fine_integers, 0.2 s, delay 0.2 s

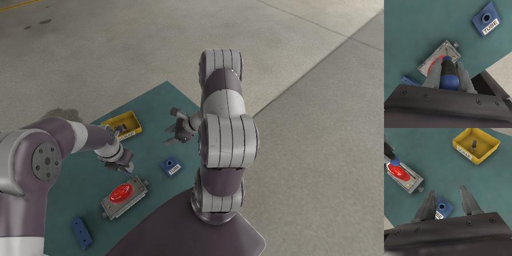R 385 -257 178, 51 52 -69, 72 -70 1, 50. L 377 -52 189, 0 -4 -100, -80 -59 2, 30. Base. Camera -5 -50 855, 43 -38 -82, -66 -75 0
38488,-25656,17838,-24255,-10280,-10506,5045,37699,-5245,18917,27726,-14005,352,2992,0,0,0

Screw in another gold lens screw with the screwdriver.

38515,-25658,17844,-24259,-10281,-10501,5045,37501,-5136,18539,21906,-21962,111,2086,-2,8,0
